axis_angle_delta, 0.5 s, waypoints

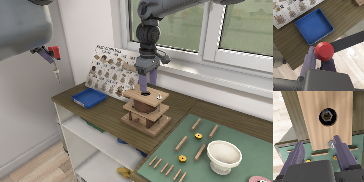R 386 -281 1000, 1 0 -100, 94 -35 0, 60. L 452 238 1043, 23 -52 -82, -91 -42 0, 15. Base. Camera -299 -462 1366, 83 28 -49, 30 -95 -3

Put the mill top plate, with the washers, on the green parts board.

right position: 0.3 3.5 -4.3; rotation: 0.62 -0.55 0.56 0.1
left position: 0.0 0.1 0.2; rotation: -0.94 -0.32 0.13 0.2; gripper: 0.0
base: 0.0 0.0 0.0
